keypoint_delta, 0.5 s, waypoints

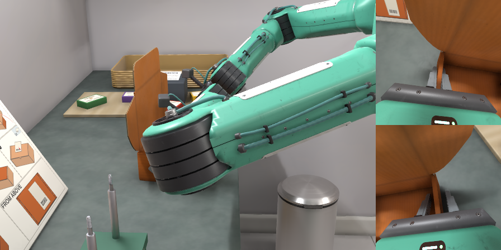R -36 489 1189, -63 77 13, 22 1 97, 36. L -87 478 976, -66 74 15, 22 0 97, 9. Base. Camera 518, -1 36 93, 100 3 0

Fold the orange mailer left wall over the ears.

R501512500496496503497496503 L499519500499501496501501505 B500500500
